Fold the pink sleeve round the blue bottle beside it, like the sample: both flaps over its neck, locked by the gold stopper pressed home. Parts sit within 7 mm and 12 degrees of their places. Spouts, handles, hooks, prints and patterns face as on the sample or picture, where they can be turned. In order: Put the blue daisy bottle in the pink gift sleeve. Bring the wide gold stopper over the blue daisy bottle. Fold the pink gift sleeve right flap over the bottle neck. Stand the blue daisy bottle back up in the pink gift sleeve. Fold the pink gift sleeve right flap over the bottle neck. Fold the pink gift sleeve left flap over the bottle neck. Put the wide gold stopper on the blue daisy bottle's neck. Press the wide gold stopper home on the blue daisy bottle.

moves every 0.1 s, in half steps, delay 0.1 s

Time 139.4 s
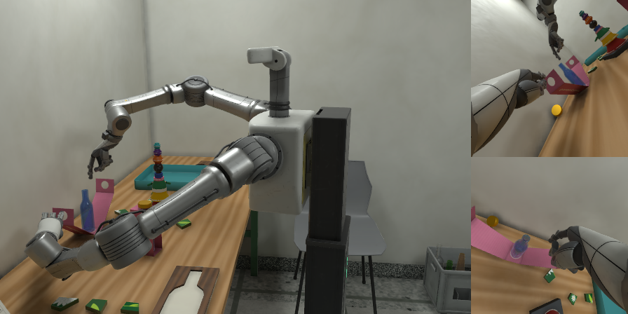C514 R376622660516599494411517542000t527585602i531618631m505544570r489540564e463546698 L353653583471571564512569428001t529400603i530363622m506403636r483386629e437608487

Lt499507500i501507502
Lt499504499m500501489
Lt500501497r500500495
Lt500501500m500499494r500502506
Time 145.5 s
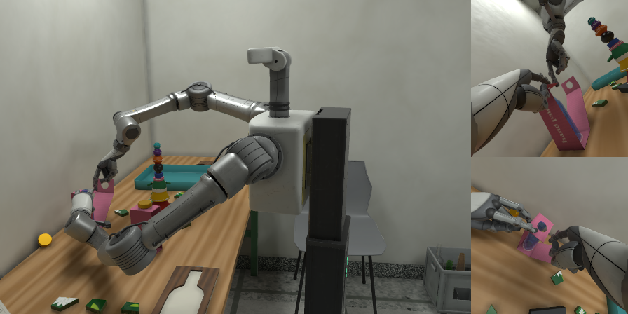C514 R382632659517598493403518517000t527585602i531618631m505544570r489540564e467552706 L365646634479557579517582445000t527414602i531380631m505456570r489404631e433628514

R510484524494504500500
R517470551488510499500
R524462577482514499500
R528464593480516498500
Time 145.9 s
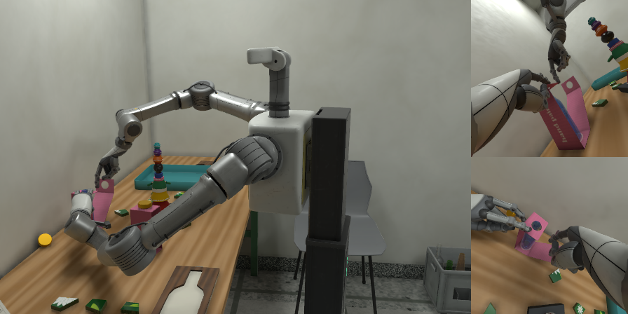C514 R383630664517598489404519520000t527585602i531618631m505544570r489540564e470551711 L365646634479557579517582445000t527414602i531380631m505456570r489404631e433628514

R527472601480516496500
R525482596482514497500
R520508576487510496500
R516532554492506498500
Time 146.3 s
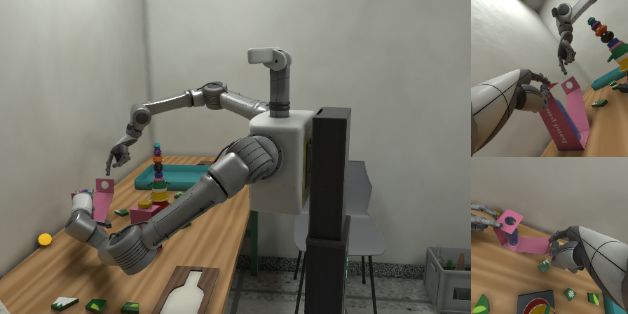C514 R388624683516595473407524528000t527585602i531618631m505544570r489540564e483554724 L365646634479557579517582445000t527414602i531380631m505456570r489404631e433628514

R509552526
R502554501
R497530474499498502500e482516489
R495498453501492504500e482498484
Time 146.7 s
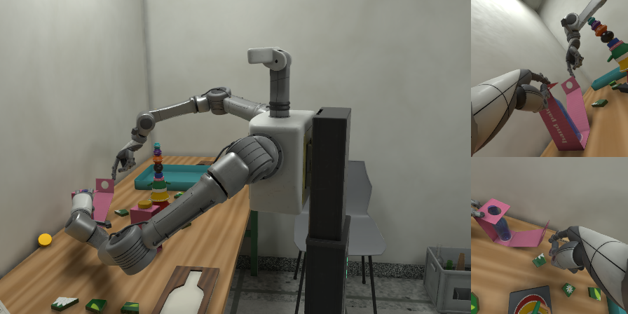C514 R390633690517594469408526529000t527585602i531619631m505544570r489540564e486560728 L365646634479557579517582445000t527414602i531380631m505456570r489404631e433628514

R494474440500486508500e483492485
R494464434499478512500
R492464431498472516500
R491472429498470516500
